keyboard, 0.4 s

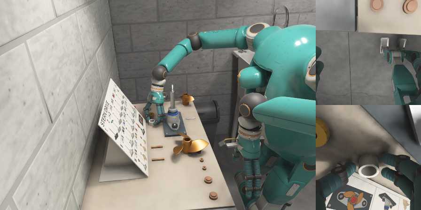R -60 631 1014, -19 95 -25, 75 -2 -66, 36, tips 0 -26 145, 12 27 146, -12 26 146. L 231 546 547, 0 100 0, -5 0 100, 126, tips 0 75 145, 12 -74 147, -12 -74 147. Base. Camera 1453, -3 47 88, 100 5 0

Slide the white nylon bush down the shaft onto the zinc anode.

R> x12 thumb 0 10 1 index 0 -5 1 middle 0 -6 1
